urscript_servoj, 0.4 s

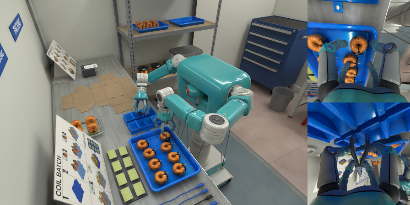R joints 48 38 -28 123 -120 81 152, 464 -80 890, 38 60 -71, -24 80 55, 41, tips 0 -32 122, 38 0 122, 0 22 121, -19 0 121. L joints 92 45 -70 112 -84 91 -49, 400 102 886, 0 0 -100, -71 -71 0, 69, tips 0 41 123, 42 0 123, 0 -41 123, -41 0 123. Torso joints 325. Base. Camera 795 757 1604, -37 -73 -58, -88 47 -2
servoj([0.8383, 0.6609, -0.4939, 2.1465, -2.0876, 1.4129, 2.6466]) # right
rq_move(173) # right
set_thumb([0.000, -0.032, 0.122]) # right
set_index([0.038, 0.000, 0.122]) # right
set_middle([0.000, 0.022, 0.121]) # right
set_ring([-0.019, 0.000, 0.121]) # right
servoj([1.6102, 0.7893, -1.2282, 1.9555, -1.4578, 1.5880, -0.8511]) # left
rq_move(116) # left
set_thumb([0.000, 0.041, 0.123]) # left
set_index([0.042, 0.000, 0.123]) # left
set_middle([0.000, -0.041, 0.123]) # left
set_ring([-0.041, 0.000, 0.123]) # left
set_torso([0.325])
set_base([0.000, 0.000, 0.0000])

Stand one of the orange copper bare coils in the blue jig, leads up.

rq_move(203) # right
set_thumb([-0.001, -0.022, 0.118]) # right
set_index([0.016, 0.014, 0.116]) # right
set_middle([-0.010, -0.009, 0.101]) # right
set_ring([0.018, 0.005, 0.088]) # right
servoj([1.5219, 0.7693, -1.2891, 1.9523, -1.5673, 1.5255, -0.8967]) # left
rq_move(115) # left
set_base([0.000, 0.000, -0.0002])
